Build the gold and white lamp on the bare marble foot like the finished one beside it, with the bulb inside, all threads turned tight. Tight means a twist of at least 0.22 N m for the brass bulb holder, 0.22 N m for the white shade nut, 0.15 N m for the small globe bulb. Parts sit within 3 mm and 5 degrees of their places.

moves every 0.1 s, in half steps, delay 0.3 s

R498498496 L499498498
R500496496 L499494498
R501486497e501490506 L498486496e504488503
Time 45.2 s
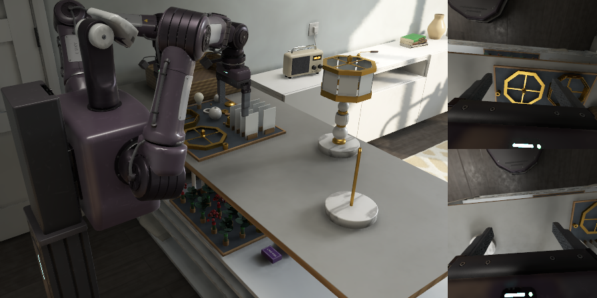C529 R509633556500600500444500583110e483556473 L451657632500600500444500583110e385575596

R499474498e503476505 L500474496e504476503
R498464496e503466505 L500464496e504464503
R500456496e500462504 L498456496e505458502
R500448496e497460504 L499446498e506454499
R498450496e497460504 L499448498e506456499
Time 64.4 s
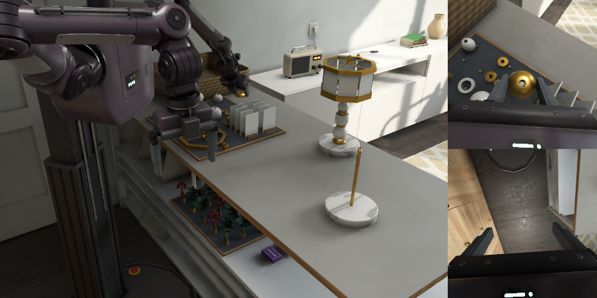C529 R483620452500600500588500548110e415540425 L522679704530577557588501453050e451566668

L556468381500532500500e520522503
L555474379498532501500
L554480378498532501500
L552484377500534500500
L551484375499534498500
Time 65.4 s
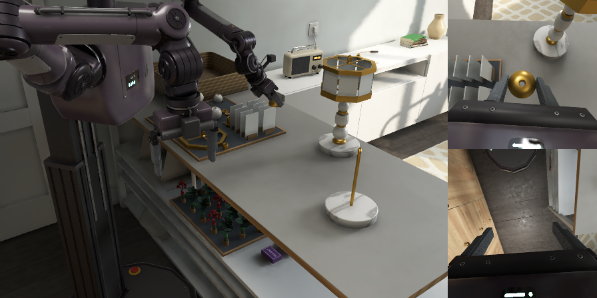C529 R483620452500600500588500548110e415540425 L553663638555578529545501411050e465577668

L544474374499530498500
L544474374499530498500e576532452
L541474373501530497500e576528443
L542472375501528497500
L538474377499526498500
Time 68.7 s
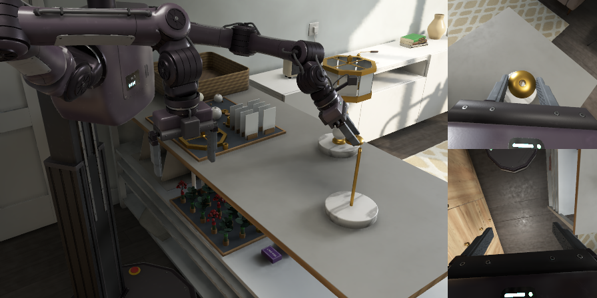C529 R483620451500600500588500548110e414540425 L600649535562577483474500403050e518597613

L496498502
hold
L498500501
L498502501
L498506501500502500500
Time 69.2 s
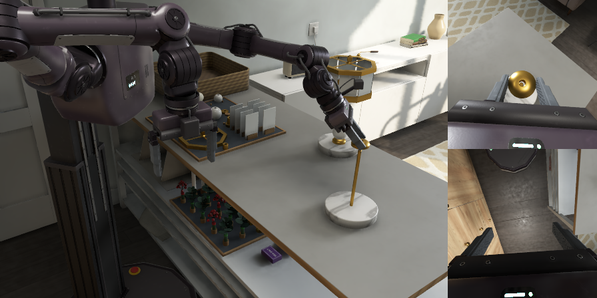C529 R483620451500600500588500548110e414540425 L602651534562577483474500403050e518597611

L498506501500510500500
L496506502500518500500
L496506502500524500500
L496506502499526498500
L496506500499526498500
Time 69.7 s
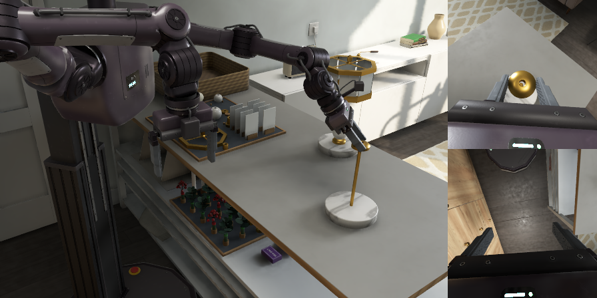C529 R483620451500600500588500548110e414540425 L603652534561577481471500404050e518598611

L496508500500522500500
L497504499500512500500
L498498501500504500500
hold
hold
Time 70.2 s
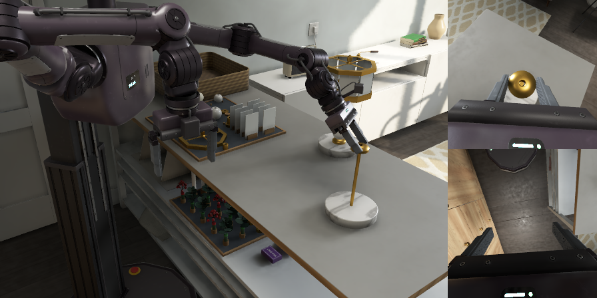C529 R483620452500600500588500548110e414540425 L602654534556576468450500414050e517598616

L496512502
L498530501
L498558501
L497578499
L497588499
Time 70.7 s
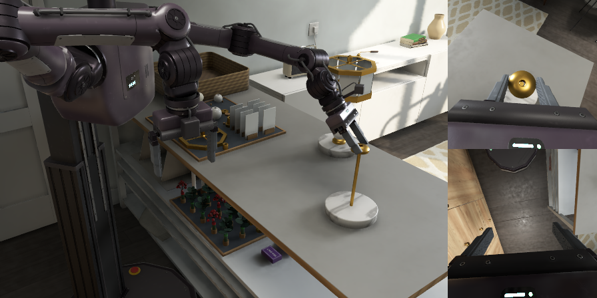C529 R483620451500600500588500548110e414540425 L602656534555577467448500414050e517598616

L496590500
L496590500
L496588500
L497584499
L497578499
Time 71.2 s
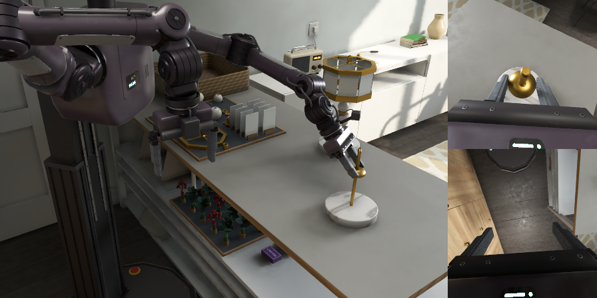C529 R483620451500600500588500548110e414540425 L602677534555577467448500414050e515606613

L496558500
L496536500
L497522499
L496516500
L496508500
